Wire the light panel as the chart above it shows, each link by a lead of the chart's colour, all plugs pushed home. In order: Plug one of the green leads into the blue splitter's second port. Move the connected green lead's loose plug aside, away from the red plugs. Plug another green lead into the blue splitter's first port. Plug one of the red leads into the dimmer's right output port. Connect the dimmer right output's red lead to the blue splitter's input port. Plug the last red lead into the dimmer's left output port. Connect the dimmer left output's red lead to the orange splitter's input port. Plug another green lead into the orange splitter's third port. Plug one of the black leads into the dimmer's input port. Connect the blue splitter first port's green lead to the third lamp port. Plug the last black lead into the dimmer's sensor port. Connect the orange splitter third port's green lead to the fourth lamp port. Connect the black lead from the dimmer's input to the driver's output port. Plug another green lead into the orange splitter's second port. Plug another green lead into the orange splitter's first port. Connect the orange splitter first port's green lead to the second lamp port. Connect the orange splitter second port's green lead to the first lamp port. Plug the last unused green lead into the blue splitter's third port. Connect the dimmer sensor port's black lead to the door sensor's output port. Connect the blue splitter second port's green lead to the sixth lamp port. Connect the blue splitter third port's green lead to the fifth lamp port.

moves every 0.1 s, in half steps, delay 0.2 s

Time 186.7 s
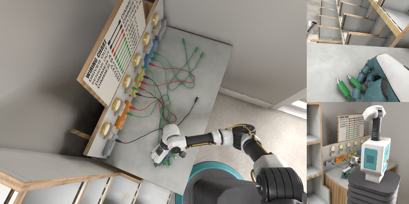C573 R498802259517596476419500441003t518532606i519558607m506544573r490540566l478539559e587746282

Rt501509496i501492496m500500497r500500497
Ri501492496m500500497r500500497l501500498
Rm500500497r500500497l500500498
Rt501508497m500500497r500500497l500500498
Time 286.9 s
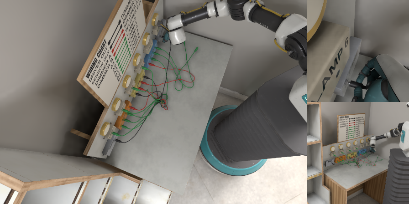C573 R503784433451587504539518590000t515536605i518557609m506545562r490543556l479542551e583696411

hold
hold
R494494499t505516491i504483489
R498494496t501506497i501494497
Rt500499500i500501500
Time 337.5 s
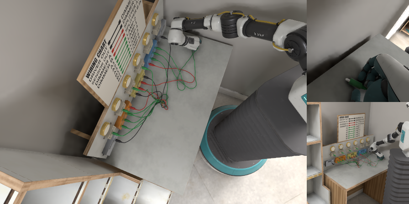C573 R545801432502596529600500496010t517529606i517565608m507543574r490540566l478540559e578710399

hold
Ri501495500
Ri501495500
Ri501495500
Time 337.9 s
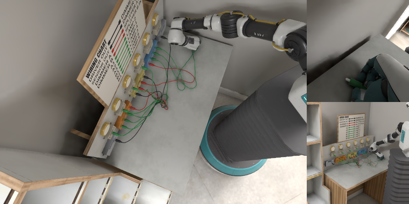C573 R545801432502596528600500496003t518534606i518561608m507543574r490540566l478540559e578710399

Rt500498500i499500500
Rt500500498i500498498m500500499r500500499
Rt501505497i501495497m500500497r500500497l501500498
Rt501508496i502492495
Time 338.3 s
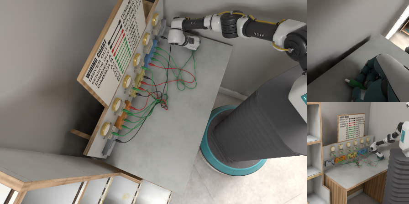C573 R545801432502596528600500496003t518533606i518559608m507543574r490540566l478540559e578710399

Ri501493496m500500497r500500497l501501497
Rt500508497i501492496m500500497r500500497
Rt501508497i501492497m500500497r500500497l501500498
Rm500500497r500500497l500500498
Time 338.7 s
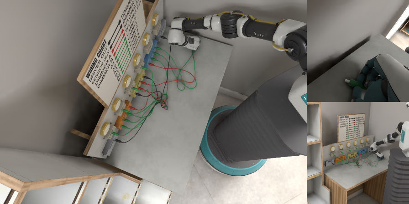C573 R545802432502596528600500496000t518535605i519557606m507543570r490540562l479540556e578710399

Rm500500497r500501497l500500498
Rm500500497l500500498
hold
Rm500500497r500501498l500501498
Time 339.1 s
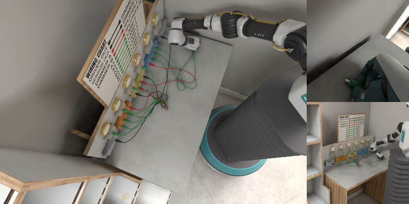C573 R545802432501596529600500496000t518535605i519556607m507544567r490540559l479540554e578710399

hold
hold
Rm500501499r499501499l500501499
hold
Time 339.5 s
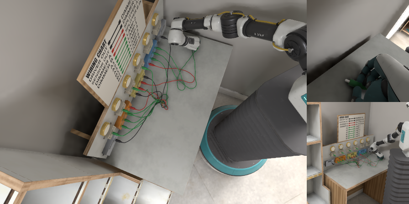C573 R545802432501596529600500496000t518535605i519556607m507544564r490541557l478541552e578710399

R502496496t501508496i502491495r500502499
R502492496t501509496
R502484496
R502474498t500506498i500493497m500501499
R500464498t500503499i500496498
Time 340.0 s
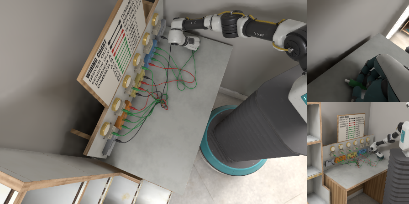C573 R545801432501596529600500496000t518535605i519556607m507544563r490543556l478542551e579710400

R494450501502492500500
R486436499502484498500
R476424498504468496500
R469418495506456495500
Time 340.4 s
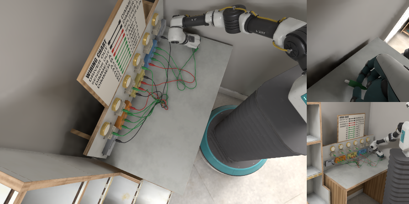C573 R544793432500595530600500501002t517535606i519557608m507545562r490543556l478542551e582706405

R465422489508444495500
R462428485508440495500t501505497i501495497
R462434482508440495500t501506497i501494497
R460436482508440495500t501507496i501493496
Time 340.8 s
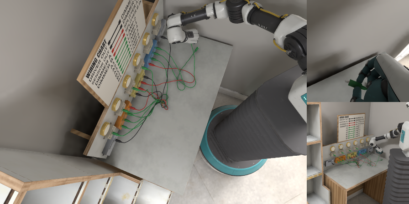C573 R537780431493594532595496532001t518535606i519557607m507545562r490543556l478542551e583696411

R458440480510440497500t501508496i502492495
R454442480512440497500t501509496i502491495
R448446481512440499500
R442448483512442501500t501508496
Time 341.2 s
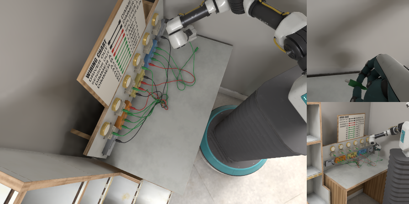C573 R529769428482593533575491566001t518535605i519556607m507545562r490543556l478542551e582687415

R438458486509448505500t500505498i500495497
R437466488505458508500t501503499i500496498
R443476491501470508500
R455482494501480506500
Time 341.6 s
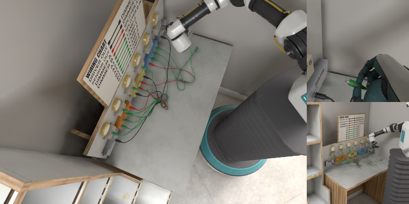C573 R517761425469590530549488586001t518535606i519556607m507545562r490543556l478542551e579679416

R476490496t500504498
R490494497500496502500
hold
hold
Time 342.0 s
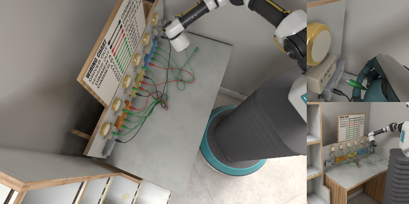C573 R511759425464589527541489590002t518534606i519557607m507545562r490543556l478542551e578678416

hold
R492498503
R481498508500498500500
R471498511500496500500
R471498511
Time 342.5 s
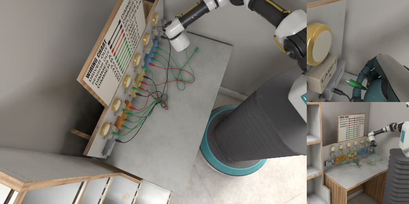C573 R510759425464589527541489591002t518534606i519557607m507545562r490543556l478542551e579680416

R476498506
R484498504
R488496503
R490496503
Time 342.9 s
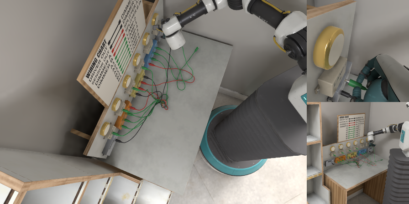C573 R505759427464590526539489591002t518534606i519557607m507545562r490543556l478542551e579684415

R492488501500498502500
R494482499
hold
Rt501505498i501495498
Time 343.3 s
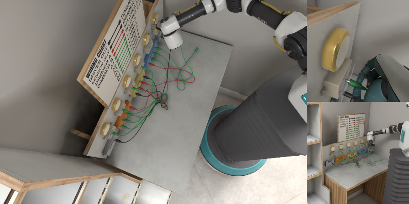C573 R503759428463589526539490591001t518535606i519557607m507545562r490543556l478542551e578684414

R498494498t501506497i501494497
Rt501507497i501493496
Rt502508496i502492495
Rt502509496i502491495
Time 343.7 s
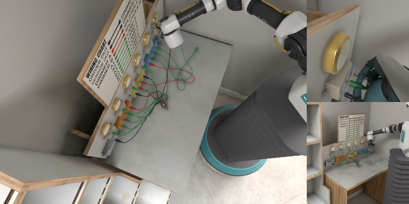C573 R503757428463589526539490592001t517535606i519557608m507545562r490543556l478542551e578683414

R498496498t502512494i503488493m500500501
R494496499t503519489i504482488r499500501
R490496499t503520488i504481487r499500500
R486496501t503521487i505480486
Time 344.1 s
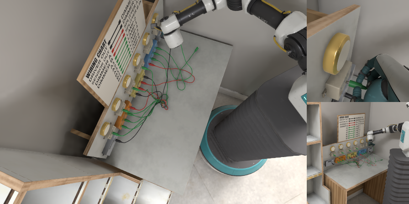C573 R503757428463589526539490592001t517535606i518557608m507545563r490543556l478542551e578684414

R484496502500500500500i505479485
R482496504
R482496504t504520488
R482496504
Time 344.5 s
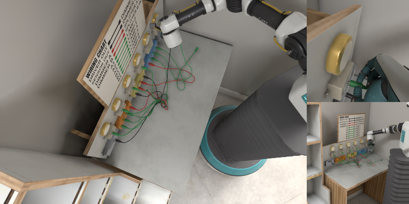C573 R502757428463589526539490591000t516536605i518557608m507545563r489543556l478542551e578686413

hold
hold
hold
Rt505519488i505480485
